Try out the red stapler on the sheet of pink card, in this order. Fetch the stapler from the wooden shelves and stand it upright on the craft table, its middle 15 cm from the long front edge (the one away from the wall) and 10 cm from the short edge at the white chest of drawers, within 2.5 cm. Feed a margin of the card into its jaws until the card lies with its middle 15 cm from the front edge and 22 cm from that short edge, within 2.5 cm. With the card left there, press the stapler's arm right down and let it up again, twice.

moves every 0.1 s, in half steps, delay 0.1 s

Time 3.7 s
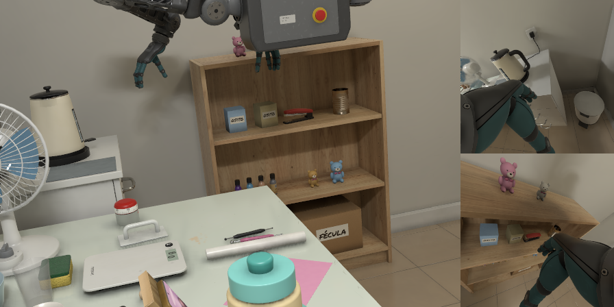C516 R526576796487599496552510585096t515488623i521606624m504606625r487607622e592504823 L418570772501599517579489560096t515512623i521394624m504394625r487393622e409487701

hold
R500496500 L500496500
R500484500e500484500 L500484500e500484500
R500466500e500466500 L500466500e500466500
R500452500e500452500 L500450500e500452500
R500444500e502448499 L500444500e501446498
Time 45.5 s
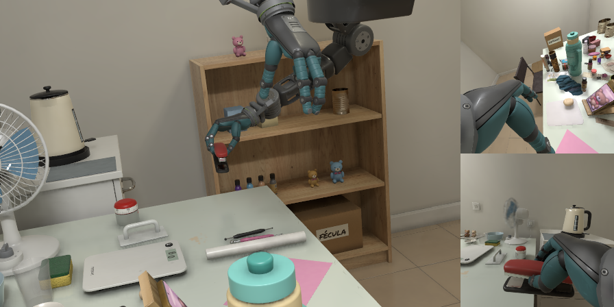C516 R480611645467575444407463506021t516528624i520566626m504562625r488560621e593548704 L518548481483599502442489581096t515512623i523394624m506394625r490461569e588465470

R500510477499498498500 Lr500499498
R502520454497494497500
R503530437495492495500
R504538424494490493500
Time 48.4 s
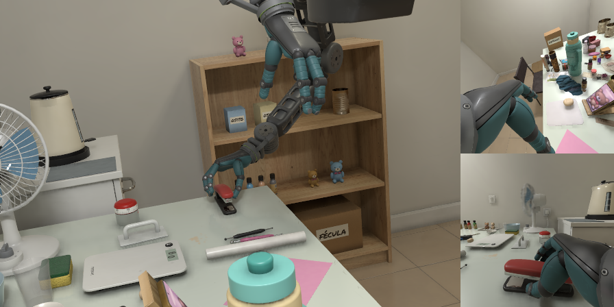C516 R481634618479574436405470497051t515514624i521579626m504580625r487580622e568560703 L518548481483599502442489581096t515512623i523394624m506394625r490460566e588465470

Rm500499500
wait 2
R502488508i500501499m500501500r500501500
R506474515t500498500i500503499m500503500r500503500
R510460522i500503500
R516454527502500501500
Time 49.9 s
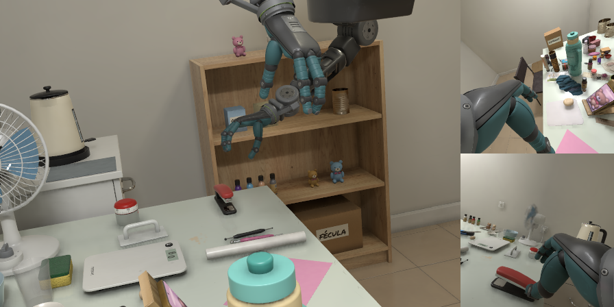C516 R496609636464581454413452484055t515512624i521582625m504582625r487582622e598542708 L518548481483599502442489581096t515512623i523394624m506394625r490460566e588465470

R515482510508498508500
hold
hold
hold
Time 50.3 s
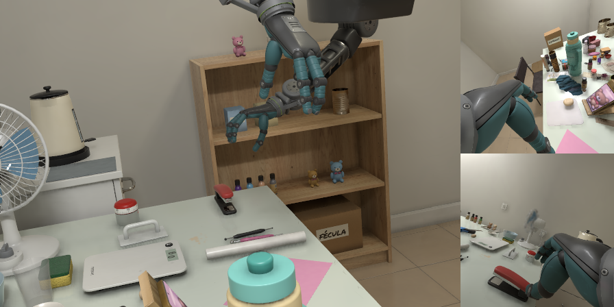C516 R499606638460582458416449481055t515512624i521582625m504582625r487582622e599536712 L518548481483599502442489581096t515512623i523394624m506394625r490460566e588465470

hold
hold
L497506505502498501500
L495514512508494506500
L491524521515488508500e497508497
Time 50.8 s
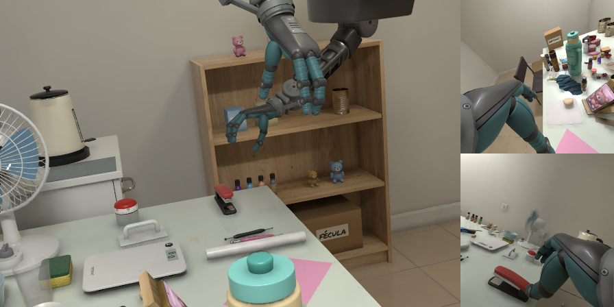C516 R499606638460582458416449481055t515512624i521582625m504582625r487582622e599536713 L517549482483598502441488580096t515512623i523394624m506394625r490460566e588465469

L488532530520482511500e495508495
L484542540527476515500e493514496
L480548549532470518500e494522493
L477550558538462519500e494526491
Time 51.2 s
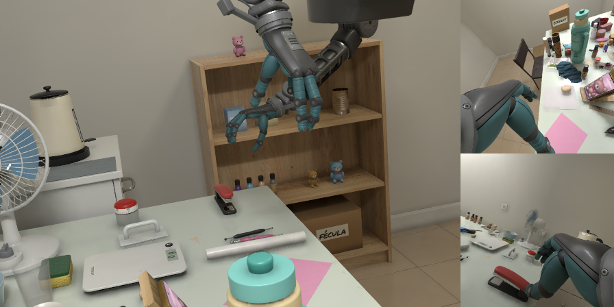C516 R499606638460582458416449481055t515512624i521582625m504582625r487582622e599536712 L514556489472595514433470568096t515512623i523394624m506394625r490460566e587467469

L473552568543454519500e492530492
R500500500 L468552573548446518500e492532492
L468550579552438517500e492538494
Re497498505 L461544579556428514500e492538494
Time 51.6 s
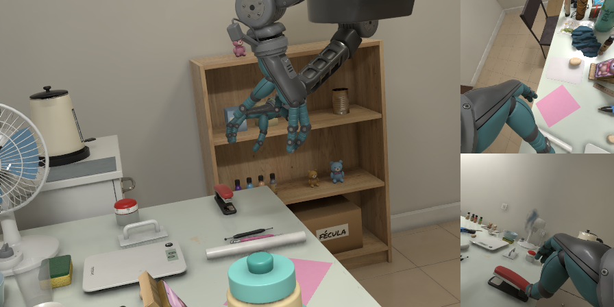C516 R499606638460582458416449481055t515512624i521582625m504582625r487582622e599536712 L508566503453583529422445530096t515512623i523394624m506394625r490460566e585474467

L459540578558418509500e494538493
L455536570561412504500e493544496
L452534561563406497500e495544495
L449532549566400492500
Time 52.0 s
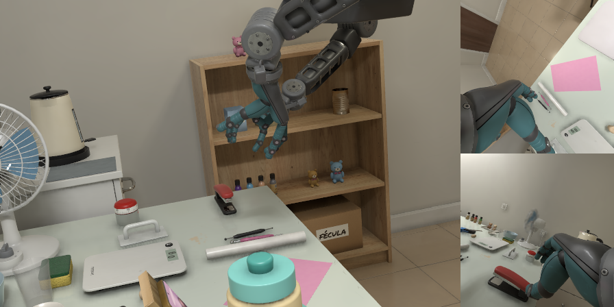C516 R499606638460582458416449481055t515512624i521582625m504582625r487582622e599536713 L498574518432568526428443461096t515512623i523394624m506394625r490460566e584482466

L447530535567396488500
L452536521568392483500
L457540503567392480500
L461546488566392476500
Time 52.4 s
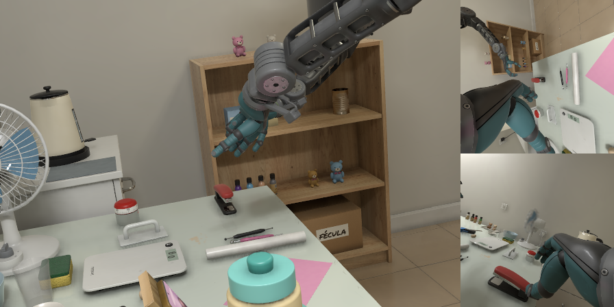C516 R499606638460582458416449481055t515512624i521582625m504582625r487582622e598535713 L488580524427568503478481404096t515512623i523394624m506394625r490460566e584493465

L470554475565392474500
L482560464563392474500
L496568455560394475500e513548509
L509572448554398477500
